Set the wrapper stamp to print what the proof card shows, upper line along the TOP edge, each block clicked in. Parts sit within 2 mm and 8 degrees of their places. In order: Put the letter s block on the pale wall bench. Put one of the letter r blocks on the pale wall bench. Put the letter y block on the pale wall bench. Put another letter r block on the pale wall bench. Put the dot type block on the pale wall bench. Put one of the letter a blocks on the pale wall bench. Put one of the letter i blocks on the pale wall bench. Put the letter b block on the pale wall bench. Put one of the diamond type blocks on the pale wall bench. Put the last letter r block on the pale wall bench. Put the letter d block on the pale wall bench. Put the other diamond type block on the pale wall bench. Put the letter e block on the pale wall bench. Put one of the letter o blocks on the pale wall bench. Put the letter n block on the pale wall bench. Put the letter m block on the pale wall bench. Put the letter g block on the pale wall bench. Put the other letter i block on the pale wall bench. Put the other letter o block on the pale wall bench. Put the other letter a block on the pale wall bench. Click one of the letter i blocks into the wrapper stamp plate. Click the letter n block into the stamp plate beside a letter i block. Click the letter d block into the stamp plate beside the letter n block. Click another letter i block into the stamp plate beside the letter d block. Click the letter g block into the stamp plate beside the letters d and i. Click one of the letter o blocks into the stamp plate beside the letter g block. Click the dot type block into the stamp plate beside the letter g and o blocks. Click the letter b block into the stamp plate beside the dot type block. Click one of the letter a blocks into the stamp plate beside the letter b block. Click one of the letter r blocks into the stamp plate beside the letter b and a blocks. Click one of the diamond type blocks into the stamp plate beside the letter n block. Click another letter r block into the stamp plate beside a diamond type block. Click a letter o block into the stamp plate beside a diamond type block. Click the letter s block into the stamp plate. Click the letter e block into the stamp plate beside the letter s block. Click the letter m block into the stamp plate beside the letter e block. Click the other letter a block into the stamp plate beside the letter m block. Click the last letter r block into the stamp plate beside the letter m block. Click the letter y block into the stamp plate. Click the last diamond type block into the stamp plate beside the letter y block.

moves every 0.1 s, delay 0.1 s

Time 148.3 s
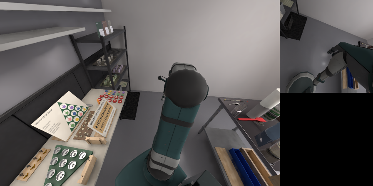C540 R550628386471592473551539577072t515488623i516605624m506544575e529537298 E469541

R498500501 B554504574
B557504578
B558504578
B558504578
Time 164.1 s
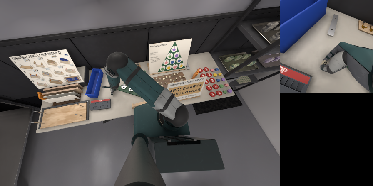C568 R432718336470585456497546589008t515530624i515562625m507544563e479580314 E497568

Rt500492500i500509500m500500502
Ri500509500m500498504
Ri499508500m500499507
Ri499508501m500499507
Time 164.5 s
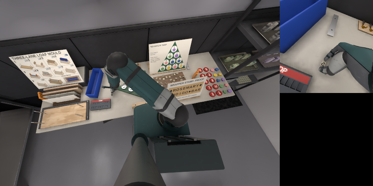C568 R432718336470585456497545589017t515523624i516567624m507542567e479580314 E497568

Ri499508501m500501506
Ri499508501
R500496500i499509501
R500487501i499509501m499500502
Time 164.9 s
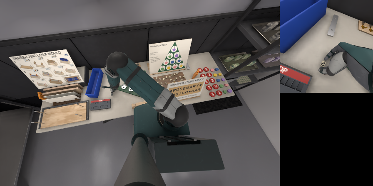C568 R432717336470585456497546589021t515522624i515574625m507543573e479579314 E497568

R505476502i499505501
R513466504501499500500i500497500
R524468509502498499500i500495500
R536477513503497499500
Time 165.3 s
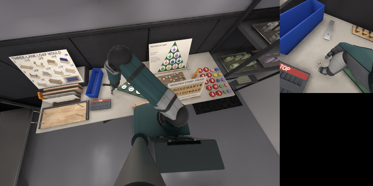C568 R439704340471586458496543590021t515522624i515573626m506543574e485568313 E497568

R544487517504498498500i500497500
R548493519504499498500
R549497519504499498500
R549499519504500497500
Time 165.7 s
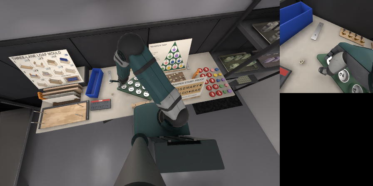C568 R457701346474589462495538592020t515522624i515572626m506543574e496561318 E497568

R549500520503501497500
R549501520503502497500
R550501520503502497500
R551502520503503497500
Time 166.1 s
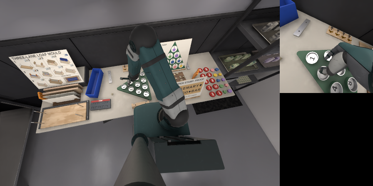C568 R478701355477591467499534594020t515522624i515572626m506543574e507560325 E497568

R551502520503504497500
R551501519502505497500
R551501520502506497500
R551501520502506497500
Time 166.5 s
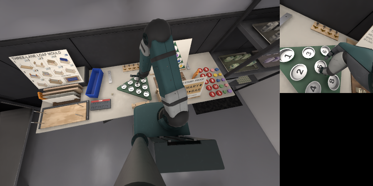C568 R502702365478594473509530595020t515522624i515572626m506543574e520559331 E497568

R551501519502507497500
R552501519501508498500
R552501518501508498500
R552501518501509498500
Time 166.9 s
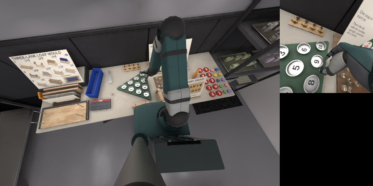C568 R520703372478595476519528594020t515522624i515572626m506543574e533560335 E497568

R549502517501509498500
R544503515501508499500
R536505512501507499500
R528507508501505499500
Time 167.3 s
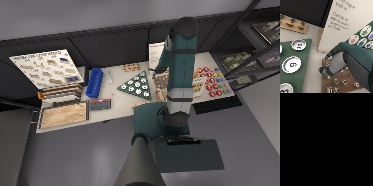C568 R540705380477595480532526591020t515522624i515572626m506543574e544562338 E497568

R520508506501504499500
R513509503500503500500
R508509502
R504508501
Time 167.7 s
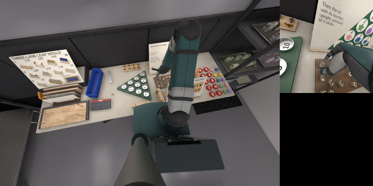C568 R544708381477595481535526590020t515522624i515572626m506543574e548566340 E497568

R502506500
hold
hold
hold
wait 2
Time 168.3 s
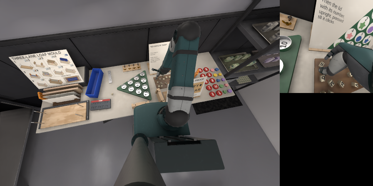C568 R545709381477595482535526590020t515522624i515572626m506543574e549567341 E497568

R500507500t500502500i500497500
R500514500t501506499i501493499m500501498
R500515500500501500500t500501500i500497500m500501500
R500511500t500505499i500494499m500500499
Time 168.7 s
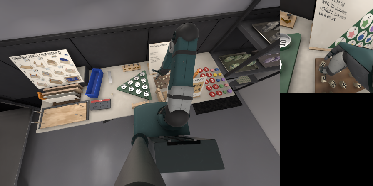C568 R545715381476595481536526589015t515525624i515568625m506544573e549571343 E497568

R500508499t499500500i500499500m500500501
R500507500t500504500i500495499m500500499
Rt500499500i500499500m500500501
Rt500500501i499502501
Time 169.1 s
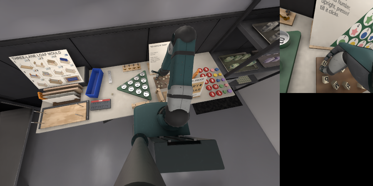C568 R545717381476595482536526590011t515527624i516564625m506543573e549574344 E497568

R500501499i500504501
Ri499505501
hold
Ri499505501
Ri499506501
hold
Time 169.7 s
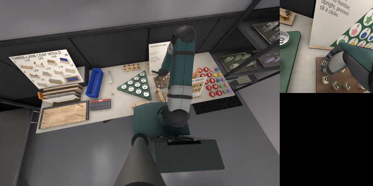C568 R545717381476596482536526590012t515527625i516565625m506543574e549574344 E497568

Rt500507500i499499501
Ri500497501
Ri500496500
Rt500504500i500494500
Rt500505499i500495499
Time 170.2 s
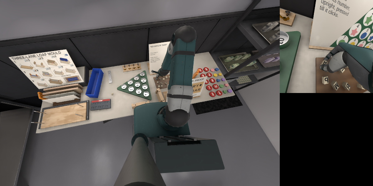C568 R545716382476596482536525590006t515531625i515562626m506543574e549573344 E497568

Rt501509497i501492497m500500498
R500500498t501512496i502489496m500500497
R500490498
R499479499500499500500t500509497i501491497m500500497
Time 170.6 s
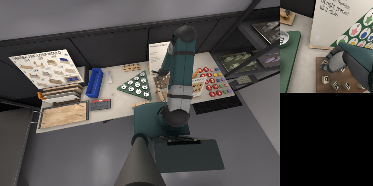C568 R545715381476595482536526590004t515533624i516561625m506543572e549572343 E497568

R493472496499494498500t500505498i500494498m500500497
R485471491497488497500t500504499i500496499m500500497
R477478486495483496500t501505499i501495499m500500497
R472486483495478495500t501507498i501494498m500500497
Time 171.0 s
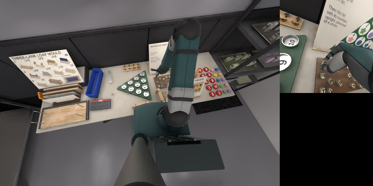C568 R538703376486596474519528594005t515532624i515562626m506544568e545561337 E497568

R469492481495475494500t501508498i501493498m500500497
R468495480494474494500t501509498i501492498m500500497
R467497480494474495500t501509497i501490497
R467498481495474495500t501510497i502489497m500501498
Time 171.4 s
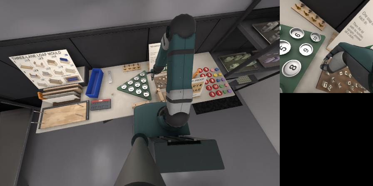C568 R526701367507594465484535592004t515533624i515562626m506544565e535558334 E497568

R468499480496474495500m500501498
R468500479496474495500
R469500480495474495500
R469500480496474495500
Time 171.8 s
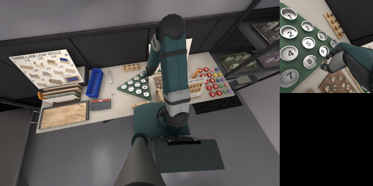C568 R515701359526590466456542579005t515533624i516562626m506545563e525557331 E497568

R470500480496474496500
R470501479496474496500t501508498i501490497
R471501479496474496500t501510497i501489496
R471501479497474496500t501509498i501490497
